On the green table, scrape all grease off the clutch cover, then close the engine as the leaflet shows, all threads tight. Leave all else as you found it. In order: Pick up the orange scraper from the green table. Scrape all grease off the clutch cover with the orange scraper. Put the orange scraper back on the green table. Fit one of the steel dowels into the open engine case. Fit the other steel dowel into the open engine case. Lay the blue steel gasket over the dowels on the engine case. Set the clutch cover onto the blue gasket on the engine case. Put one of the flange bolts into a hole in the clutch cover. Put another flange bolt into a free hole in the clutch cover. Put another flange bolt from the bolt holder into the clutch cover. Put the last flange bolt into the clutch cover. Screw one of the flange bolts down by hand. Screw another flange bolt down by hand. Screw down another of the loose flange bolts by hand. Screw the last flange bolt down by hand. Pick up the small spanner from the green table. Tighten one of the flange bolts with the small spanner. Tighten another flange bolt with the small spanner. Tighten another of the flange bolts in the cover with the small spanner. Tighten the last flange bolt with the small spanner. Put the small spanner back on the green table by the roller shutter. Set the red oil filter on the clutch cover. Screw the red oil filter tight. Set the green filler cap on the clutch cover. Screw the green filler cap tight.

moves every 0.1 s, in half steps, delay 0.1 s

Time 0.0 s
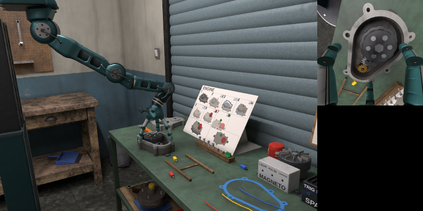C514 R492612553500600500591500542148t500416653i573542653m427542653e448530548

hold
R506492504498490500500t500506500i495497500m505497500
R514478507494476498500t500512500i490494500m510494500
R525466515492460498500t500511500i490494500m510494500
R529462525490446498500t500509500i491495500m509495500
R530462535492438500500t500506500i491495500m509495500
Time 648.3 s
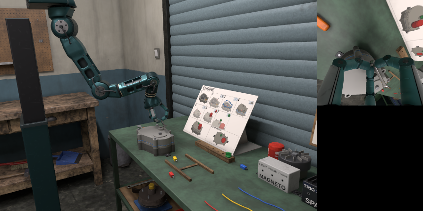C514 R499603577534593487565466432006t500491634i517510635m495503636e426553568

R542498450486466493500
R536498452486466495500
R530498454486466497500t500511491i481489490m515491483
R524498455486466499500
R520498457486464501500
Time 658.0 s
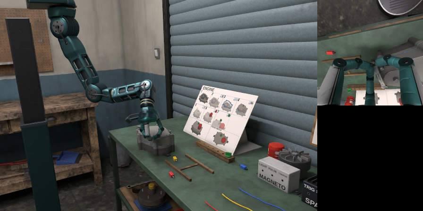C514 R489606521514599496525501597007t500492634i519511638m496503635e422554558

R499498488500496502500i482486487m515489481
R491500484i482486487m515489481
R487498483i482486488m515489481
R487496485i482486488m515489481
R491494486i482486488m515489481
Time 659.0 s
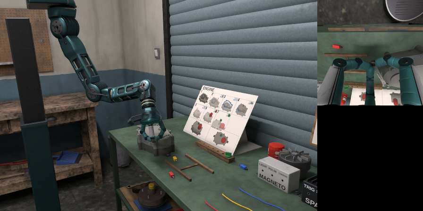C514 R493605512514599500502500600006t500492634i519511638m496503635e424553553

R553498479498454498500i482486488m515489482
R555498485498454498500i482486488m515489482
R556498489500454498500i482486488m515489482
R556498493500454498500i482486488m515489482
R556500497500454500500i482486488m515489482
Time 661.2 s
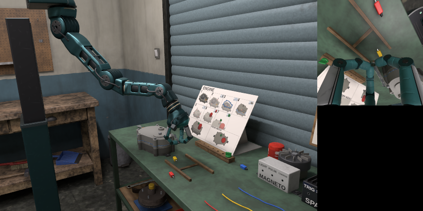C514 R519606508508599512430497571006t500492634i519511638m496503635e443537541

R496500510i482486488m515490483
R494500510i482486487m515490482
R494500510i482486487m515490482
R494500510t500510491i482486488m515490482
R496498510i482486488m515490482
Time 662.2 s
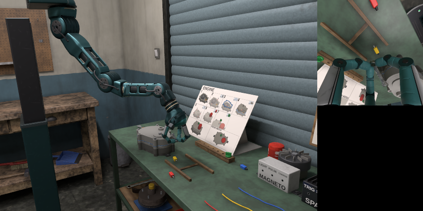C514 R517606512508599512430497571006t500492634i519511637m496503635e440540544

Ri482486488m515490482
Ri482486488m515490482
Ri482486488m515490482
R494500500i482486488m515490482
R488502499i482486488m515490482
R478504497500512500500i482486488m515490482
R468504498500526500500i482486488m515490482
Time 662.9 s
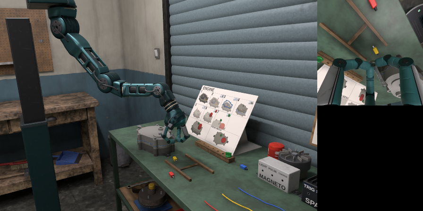C514 R516606512508599512430496572007t500492634i519511637m495503635e440541544

R462502500500532500500i482486487m515490482
R462500502500532500500i482486487m515490482
R464500504500532502500i482485487m515490482
R466500506500532502500i482485487m515490482
R466500508500532502500i481485487m515490482
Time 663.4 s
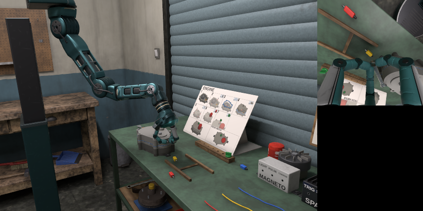C514 R507607511511599510453496588007t500492634i519511638m496503635e432547548

R464502510500532500500i482485487m515490482
R465500512500532500500i482485487m515490482
R467500514500532502500i482485487m515490482
R469500516500532502500i482485487
R469500518500532502500i482485487
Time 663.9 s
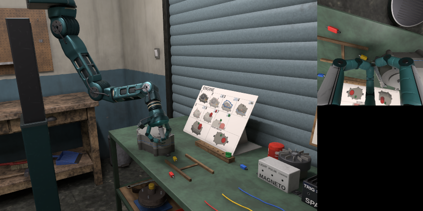C514 R498607514514599506483496598007t500492634i519511638m495503635e426551552

R469500520500532502500i482485487
R471500521500532500500i482485487
R473500523500532500500i482485487
R475498523502530502500i482485487
R483500517502518502500i482485487
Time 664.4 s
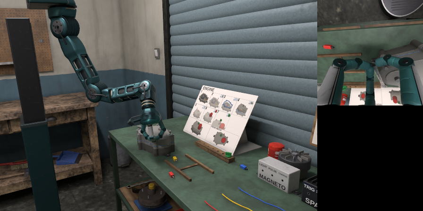C514 R491607519515599502515496599007t500492634i519511638m495503635e422554556

Ri482485487
Ri481485487m515490483
Ri481485487m515490483
Ri481485487m515490483
Ri481485487m515490483
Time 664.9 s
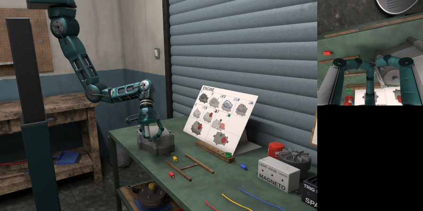C514 R489607521514599501523496597007t500492634i519511638m495503635e421554557

R500498500i481485487m515491483
R504494494i481485487m515491483
R508492490498496500500i481485487m515491483
R501496486i482485487m515491483
R493498486i482485487m515491483
R489498485i482485487m515491483
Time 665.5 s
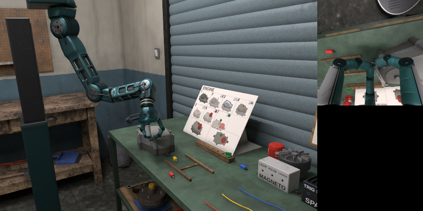C514 R490606519514599501522496598007t500492634i519511638m496503635e422554556

R489496485i482485487m515491483
R489494485i482485487m515491483
R495494484500496500500t500510491i482485487m515490483
R517496477500478500500i482485487m515492484
R539498470500462500500i482485487
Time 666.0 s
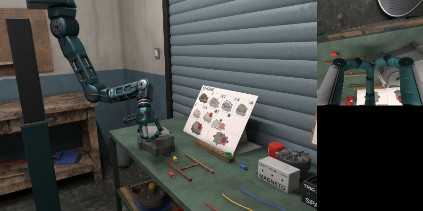C514 R487605515514599501520496598006t500492634i519511637m496503635e421554555

R547500470500456500500i482485487
R551500472500454500500i482485487
R551498475500454498500i482485487
R553498481500456498500i482485488
R553498487500456498500i482485488
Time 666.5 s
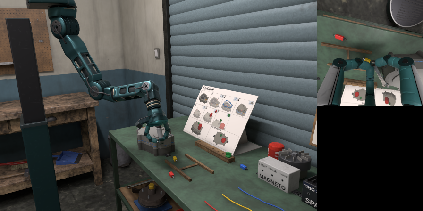C514 R500605507512599507477496597006t500492634i518511637m496503635e430548547

R556498491500454498500i482485487
R556500497500454498500i482485487
R558500501500454498500i482485487
R556500505500456498500i482485488
R550498508500460498500i482485488
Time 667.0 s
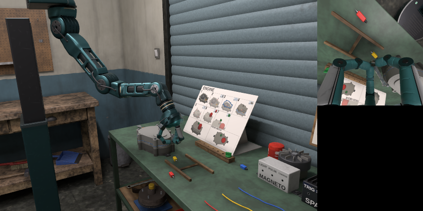C514 R514605506509599511442496581006t500492634i518511637m496503635e439540542

R528498507500476500500i482485487
Ri482485488
Ri482485488
R498498500500500498500i482485488
Ri482485488
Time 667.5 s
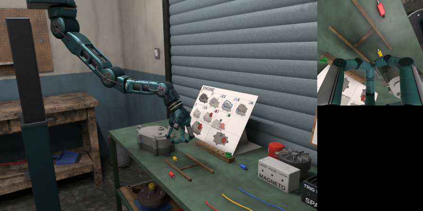C514 R521605507506599512427496569006t500492634i518511637m496503635e446534540

R500500500i482485488
Ri482485488
Ri482485488
Ri482485488
R496502502500504500500i482485488
R492506502502506500500i482485488
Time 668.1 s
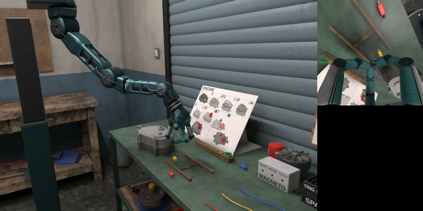C514 R520605507507599512428497569006t500492634i518511637m496503635e445535540

R490506504502506502500i482485488
R492504504i482485488
R494502508500502500500i482485488
R494500510i482485488
R496498510i482485488
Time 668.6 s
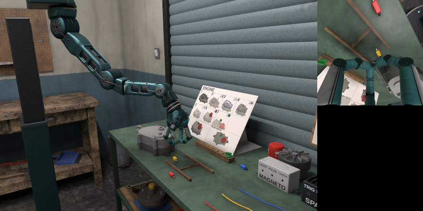C514 R519606508507599513430496572006t500492634i518511637m496503635e444537541

R496500510i482485488
R494500510i482485488
R494500510i482485488
R496500508i482485488
R496500508i482485488
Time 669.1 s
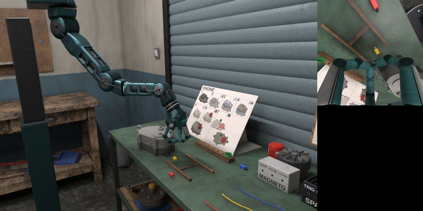C514 R518606511507599513430496572006t500492634i519511637m496503635e442539543

Ri482485488
Ri482485488
Ri482485488
Ri482485488
Ri482485488
Ri482485488
Ri482485488
R498500500i482485488
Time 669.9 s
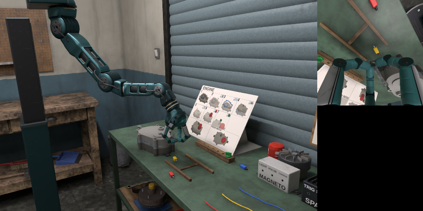C514 R517606512507599513430496572006t500492634i519511637m496503635e441540543

R492500498i482485488
R484502497500504500500i482485488
R476502495500516500500t500509492i482485487
R466504496500528500500i482485487
R462502498500532500500i482485487
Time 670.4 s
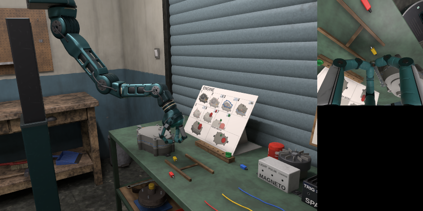C514 R514606511508599512437496577007t500492634i519511638m495503635e438542544

R462500500500532502500i482485487
R464500504500532502500i481485487
R464500506500532502500i481485487
R464500508500532500500i481485487
R464500510500532500500i481485487
